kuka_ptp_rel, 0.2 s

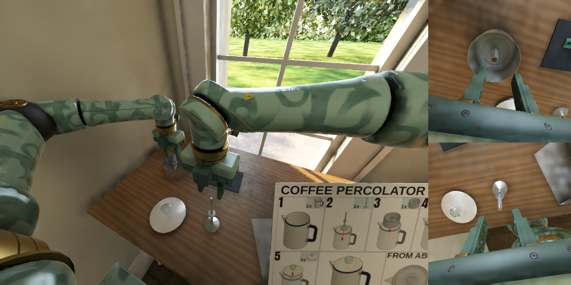R joints 118 -9 -95 92 -100 97 -110, 335 126 207, 0 1 -100, 0 -100 -1, 40. L joints 104 64 -104 101 121 -97 66, 478 362 108, 0 -1 -100, 0 -100 1, 40. Torso joints 320. Base. Camera 152 35 518, 72 32 -62, 40 -91 0

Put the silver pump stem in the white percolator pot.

R: PTP_REL {A1 -2.67, A2 -0.10, A3 -2.17, A4 0.96, A5 -1.73, A6 -2.56, A7 1.88}
